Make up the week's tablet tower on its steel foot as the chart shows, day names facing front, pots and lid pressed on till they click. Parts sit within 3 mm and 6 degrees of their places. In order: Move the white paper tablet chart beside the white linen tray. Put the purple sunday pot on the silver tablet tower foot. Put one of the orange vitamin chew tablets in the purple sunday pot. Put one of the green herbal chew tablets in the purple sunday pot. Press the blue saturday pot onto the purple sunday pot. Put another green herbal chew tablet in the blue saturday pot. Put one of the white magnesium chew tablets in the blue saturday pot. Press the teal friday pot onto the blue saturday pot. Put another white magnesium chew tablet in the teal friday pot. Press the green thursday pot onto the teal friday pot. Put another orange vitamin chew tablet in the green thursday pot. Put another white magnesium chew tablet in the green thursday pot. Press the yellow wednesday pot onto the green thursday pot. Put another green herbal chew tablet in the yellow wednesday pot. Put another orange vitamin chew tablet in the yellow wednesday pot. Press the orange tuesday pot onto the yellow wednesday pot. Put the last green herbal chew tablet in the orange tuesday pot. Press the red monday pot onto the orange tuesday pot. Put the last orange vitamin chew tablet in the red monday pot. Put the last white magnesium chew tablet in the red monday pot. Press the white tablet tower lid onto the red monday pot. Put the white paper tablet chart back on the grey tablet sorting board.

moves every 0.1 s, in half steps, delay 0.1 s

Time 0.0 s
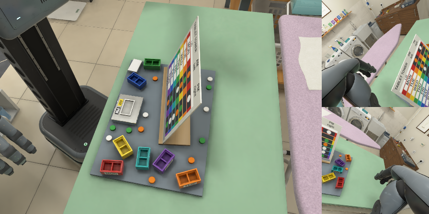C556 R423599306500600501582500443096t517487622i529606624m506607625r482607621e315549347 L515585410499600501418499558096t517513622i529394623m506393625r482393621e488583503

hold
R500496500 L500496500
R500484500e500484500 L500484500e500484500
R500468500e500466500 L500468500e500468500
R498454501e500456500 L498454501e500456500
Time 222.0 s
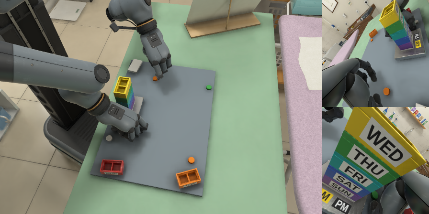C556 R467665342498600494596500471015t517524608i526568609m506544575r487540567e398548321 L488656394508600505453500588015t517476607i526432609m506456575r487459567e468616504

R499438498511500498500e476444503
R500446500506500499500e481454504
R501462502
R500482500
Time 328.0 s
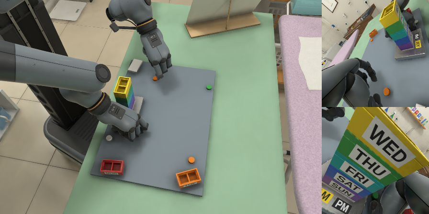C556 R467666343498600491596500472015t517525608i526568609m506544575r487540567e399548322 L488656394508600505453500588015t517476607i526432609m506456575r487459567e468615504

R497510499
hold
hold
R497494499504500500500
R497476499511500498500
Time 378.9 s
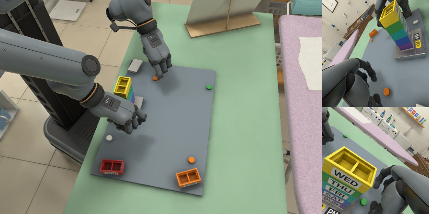C556 R467653342500600500596500471015t517524608i526568609m506544575r487540567e393537322 L488656394508600505453500588015t517476607i526432609m506456575r487459567e468616504

R499516503497500502500
R499534503492500502500
R501548502490500503500
R500554500490500503500
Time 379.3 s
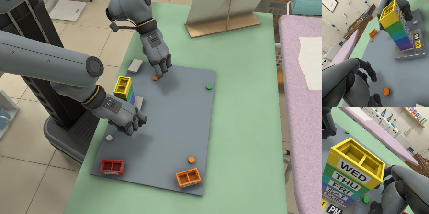C556 R467658343499600496596500471015t517524608i526568609m506544575r487540567e395540322 L488656394508600505453500588015t517476607i526432609m506456575r487459567e468616504

R500544500492500502500
R500528500494500501500
R500518500
R498514501
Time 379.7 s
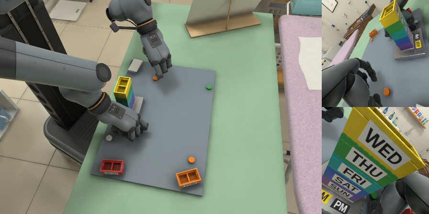C556 R467666342497600491596501471015t517524608i526568609m506544575r487540567e400547322 L488656394508600505453500588015t517476607i526432609m506456575r487459567e468616504

R498510501
hold
hold
R498494501504500500500i500500501
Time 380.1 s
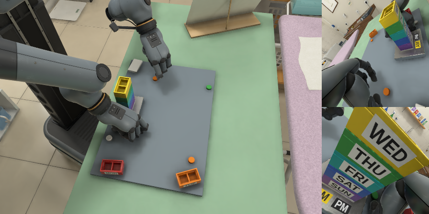C556 R467666342497600491596500471014t517525607i526568608m506544575r487540567e400548322 L488656394508600505453500588015t517476607i526432609m506456575r487459567e468616504

R497476499510500497500
R499450498511498496500
R497436499510498497500
R498446501506500499500
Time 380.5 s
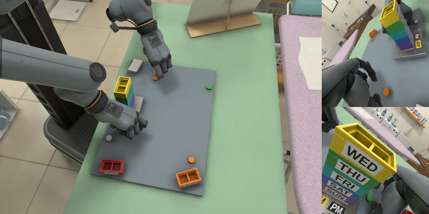C556 R467659342500600498596500472015t517524608i526568609m506544575r487540567e396544321 L488656394508600505453500588015t517476607i526432609m506456575r487459567e468616504

R501464502
R503482501
hold
hold
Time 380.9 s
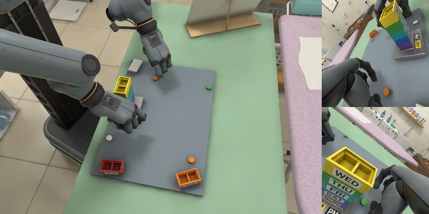C556 R467653343500600499596500471015t517524608i526568609m506544575r487540567e392537321 L488656394508600505453500588015t517476607i526432609m506456575r487459567e468616504

hold
R498516501496500500500e513508502
R500534500492500502500
R500550500490500503500
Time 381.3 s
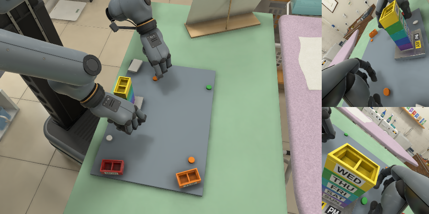C556 R467655343499600497596500472015t517524608i526568609m506544575r487540567e394538322 L488656394508600505453500588015t517476607i526432609m506456575r487459567e468616504

R500554500492500502500
R500544500494500501500
R500528500496500500500
R498518501
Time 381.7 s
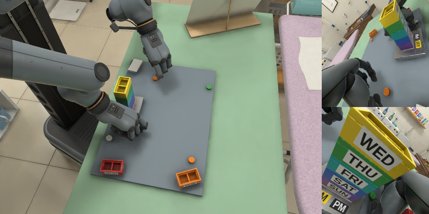C556 R467665342497600492596500472015t517524608i526568609m506544575r487540567e399546322 L488656394508600505453500588015t517476607i526432609m506456575r487459567e468616504

R498514501497500499500
R498510501
hold
R498510501501500502500
hold
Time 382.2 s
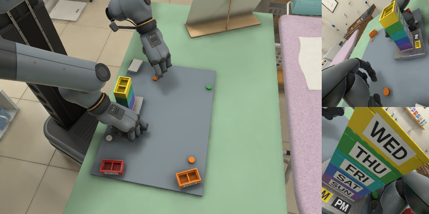C556 R467666342498600491596499471014t517525607i526568608m506544575r487540567e400548322 L488656395508600505453500588015t517476607i526432609m506456575r487459567e468616504

R498508501i500501501
R498506501
R498494501504500500500
R499476498511500498500
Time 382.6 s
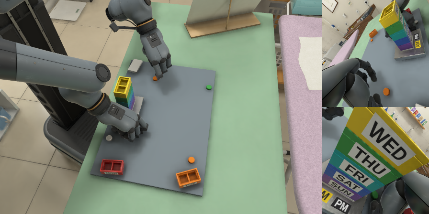C556 R467666342498600492596500471014t517525607i526568609m506544575r487540567e400548322 L488656394508600505453500588015t517476607i526432609m506456575r487459567e468616504

R501450497512500497500
R499436498511500498500
R497446499506500499500e464468494
R501464502
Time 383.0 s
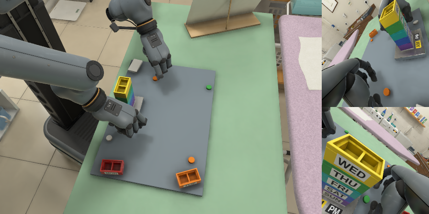C556 R467656342499600499596500471015t517524608i526568609m506544575r487540567e395541321 L488656394508600505453500588015t517476607i526432609m506456575r487459567e468616504

R500482500
hold
hold
hold
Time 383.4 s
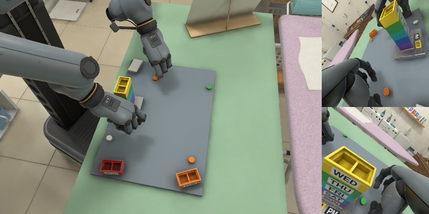C556 R467653342499600500596501471015t517524608i526568609m506544575r487540567e391538321 L489656394508600505453500588015t517476607i526432609m506456575r487459567e468616504

R501516502496500500500
R501536502492500502500
R501550502490500503500
R503554501489500502500
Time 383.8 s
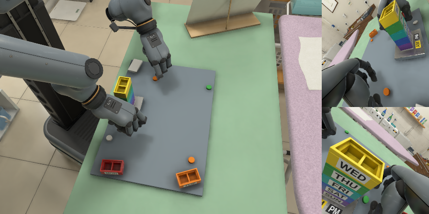C556 R467658343498600496596501471015t517524608i526568609m506544575r487540567e393541321 L488656394508600505453500588015t517476607i526432609m506456575r487459567e468616504

R501544502491500501500
R499530503
R498518501497500499500
R498514501
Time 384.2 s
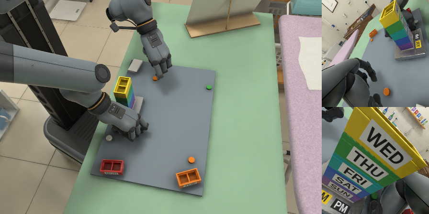C556 R467666343498600491596500471015t517524608i526568609m506544575r487540567e398549321 L488656394508600505453500588015t517476607i526432609m506456575r487459567e468616504

hold
hold
hold
R499494498505500501500
R499476498512500500500
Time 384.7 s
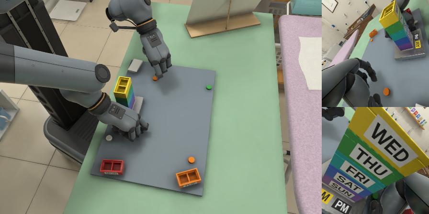C556 R467666343498600491596499471014t517525607i526568608m506544575r487540567e398550321 L488656394508600505453500588015t517476607i526432609m506456575r487459567e468616504

R501452497512500497500
R499436498510500497500
R498444501506500499500
R498464501
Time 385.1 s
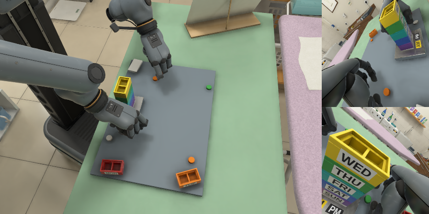C556 R467658342499600498596500471015t517524608i526569609m506544575r487540567e393543320 L488656394508600505453500588015t517476607i526432609m506456575r487459567e468616504

R502482499
hold
hold
hold
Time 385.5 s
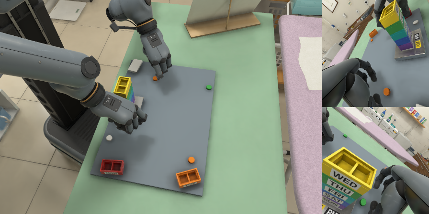C556 R467653342499600500596501471015t517524608i526569609m506544575r487540567e391539321 L489656394508600505453500588015t517476607i526432609m506456575r487459567e468616504

R498518501497500499500
R498536504492500502500e522524501
R499548503490500503500e530532503
R501552502489500502500e530538503
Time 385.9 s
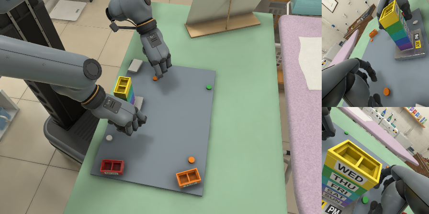C556 R467657343498600497596501471015t517524608i526569609m506544575r487540567e393541321 L488656394508600505453500588015t517476607i526432609m506456575r487459567e468616504

R499544503
R498530501496500500500
R499518498
R498514501
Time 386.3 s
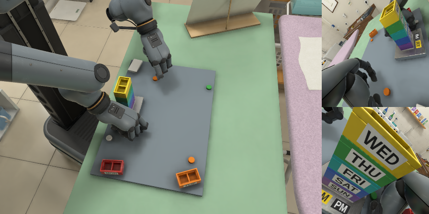C556 R467666343497600492596500471015t517524608i526569609m506544575r487540567e398548321 L489656394508600505453500588015t517476607i526432609m506456575r487459567e468616504

hold
R498510501
hold
hold
R498494501504500500500
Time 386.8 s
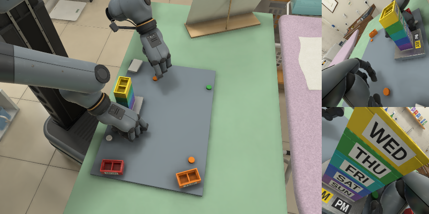C556 R467667343498600491596500471014t517525607i526568608m506544575r487540567e398549321 L488656394508600505453500588015t517476607i526432609m506456575r487459567e468616504

R497476499511500498500
R501452497512500497500
R499436498511500498500
R498444501
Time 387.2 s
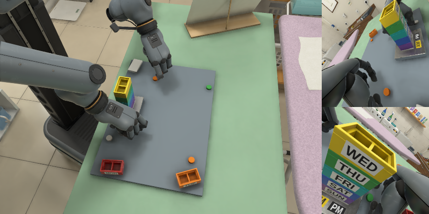C556 R467660342499600498596500471015t517524608i526568609m506544575r487540567e395545320 L489656394508600505453500588015t517476607i526432609m506456575r487459567e468616504

R499464503
R501484502
R502494499
hold
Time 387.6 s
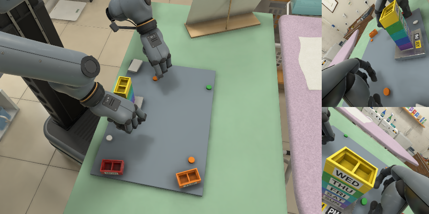C556 R467653343499600500596501471015t517524608i526568609m506544575r487540567e391539321 L488656394508600505453500588015t517476607i526432609m506456575r487459567e468616504

hold
R500516500497500499500
R500536500493500500500
R500550500489500502500
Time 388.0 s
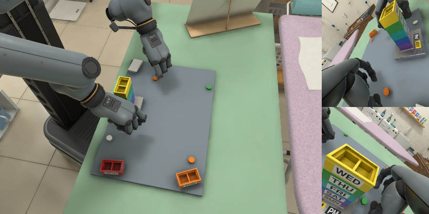C556 R467655343499600498596500471015t517524608i526568609m506544575r487540567e392539321 L488656394508600505453500588015t517476607i526432609m506456575r487459567e468616504

R502554499489500502500
R502544499492500502500
R501528502496500500500
R498518501497500499500
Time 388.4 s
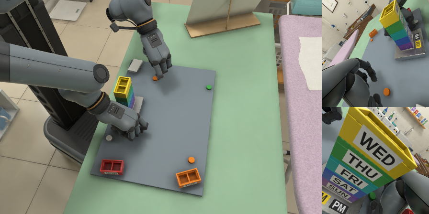C556 R467665342498600492596500471015t517524608i526568609m506544575r487540567e397548321 L489656394508600505453500588015t517476607i526432609m506456575r487459567e468616504

R498514501
R498510501
hold
hold
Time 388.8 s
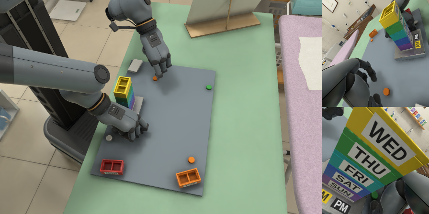C556 R467666342498600491596499471014t517525607i526568609m506544575r487540567e398550321 L488656395509600505453500588015t517476607i526432609m506456575r487459567e468616504

R497494499504500500500e498488501
R499476498511500498500i500500501e485474497
R501452497513500499500e478458499
R499436498511500498500
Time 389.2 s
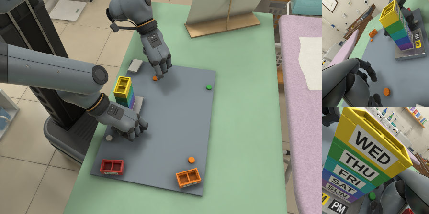C556 R467663342499600496596500471015t517524608i526568609m506544575r487540567e396547321 L489656394508600505453500588015t517476607i526432609m506456575r487459567e468616504

R498444501
R499464503
R502484499
R502496499
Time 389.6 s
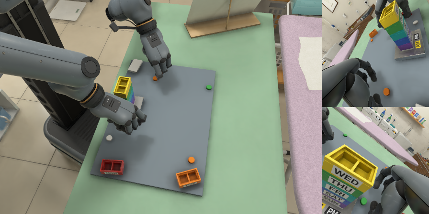C556 R467653342500600499596500471015t517524608i526568609m506544575r487540567e392539321 L488656394508600505453500588015t517476607i526432609m506456575r487459567e468616504

hold
hold
R499514503498500501500
R499534503494500501500
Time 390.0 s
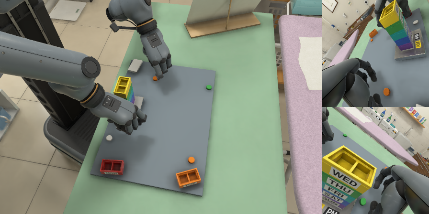C556 R467653342499600499596500471015t517524608i526568609m506544575r487540567e392538321 L488656394508600505453500588015t517476607i526432609m506456575r487459567e468616504

R499550503490500503500
R501554502490500503500
R501542502491500501500
R498528501
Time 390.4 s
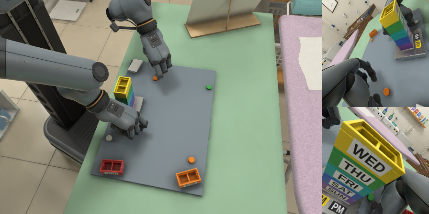C556 R467664343497600493596501471015t517524608i526568609m506544575r487540567e397545321 L489656394508600505453500588015t517476607i526432609m506456575r487459567e468616504

R498518501497500499500
R498514501
hold
R498508501i500501500
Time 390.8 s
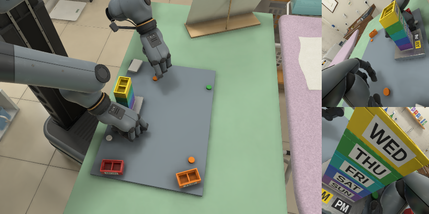C556 R467666343498600491596499471014t517525607i526568609m506544575r487540567e398549321 L488656394508600505453500588015t517476607i526432609m506456575r487459567e468616504

hold
hold
R499492498504500500500i500501501
R499474498511498498500
R499450498512498497500
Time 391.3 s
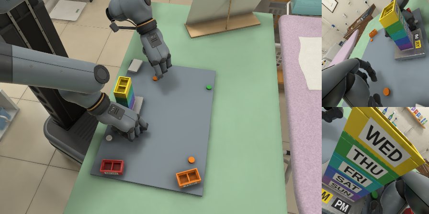C556 R467665343498600494596500471015t517525608i526568609m506544575r487540567e398549321 L488656394508600505453500588015t517476607i526432609m506456575r487459567e468616504

R499438498511500498500
R500446500506500499500i500499500
R501462502e492466507
R500482500
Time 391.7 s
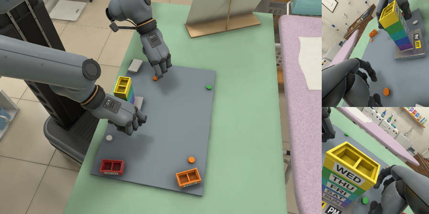C556 R467654343500600500596500472015t517524608i526568609m506544575r487540567e392540320 L488656394508600505453500588015t517476607i526432609m506456575r487459567e468616504

hold
hold
hold
hold
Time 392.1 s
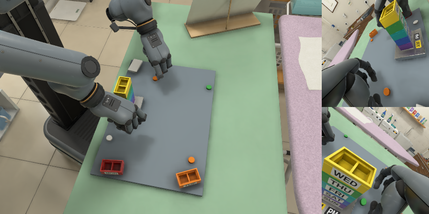C556 R467653342499600500596501472015t517524608i526568609m506544575r487540567e392538321 L488656394508600505453500588015t517476607i526432609m506456575r487459567e468616504

hold
R501516502496500500500
R501536502492502502500
R499550503490500503500
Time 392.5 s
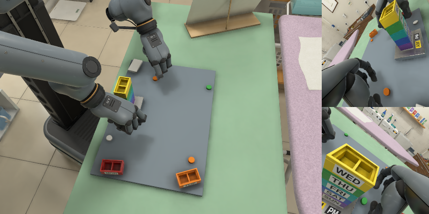C556 R467655343499600498596500472015t517524608i526568609m506544575r487540567e393539321 L488656394508600505453500588015t517476607i526432609m506456575r487459567e468616504

R500554500489500502500
R500544500491500501500
R501528502
R500518500497500499500
